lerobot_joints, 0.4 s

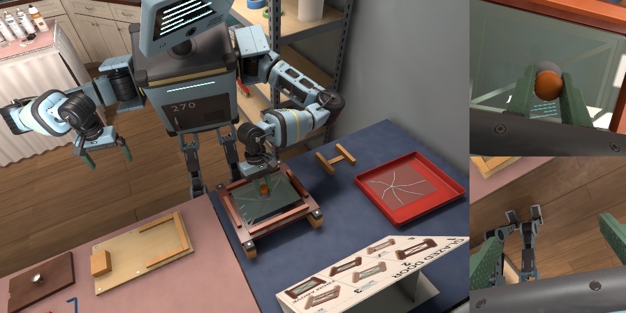R joints 126 68 -79 130 108 -104 64, 358 -298 278, 1 0 -100, 0 -100 0, 110. L joints 93 40 -74 119 57 -98 85, 488 173 126, 33 8 -94, 22 -98 -1, 26. Torso joints 432. Base. Camera 1036 62 904, -68 4 -73, 18 98 -11
{"right_j1.pos": 126.2, "right_j2.pos": 68.4, "right_j3.pos": -79.2, "right_j4.pos": 129.8, "right_j5.pos": 107.8, "right_j6.pos": -103.7, "right_j7.pos": 63.9, "right_grip.pos": 100, "left_j1.pos": 93.4, "left_j2.pos": 40.1, "left_j3.pos": -74.4, "left_j4.pos": 119.0, "left_j5.pos": 57.0, "left_j6.pos": -98.5, "left_j7.pos": 85.3, "left_grip.pos": 24, "t1.pos": 431.9, "forward.pos": 0.0, "left.pos": 0.0, "turn_left.pos": 0.0}

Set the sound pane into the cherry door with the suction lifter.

{"right_j1.pos": 126.2, "right_j2.pos": 68.5, "right_j3.pos": -79.2, "right_j4.pos": 129.8, "right_j5.pos": 107.9, "right_j6.pos": -103.7, "right_j7.pos": 63.9, "right_grip.pos": 100, "left_j1.pos": 91.1, "left_j2.pos": 40.3, "left_j3.pos": -76.4, "left_j4.pos": 118.3, "left_j5.pos": 53.9, "left_j6.pos": -95.5, "left_j7.pos": 85.4, "left_grip.pos": 0, "t1.pos": 431.6, "forward.pos": 0.0, "left.pos": 0.0, "turn_left.pos": 0.0}
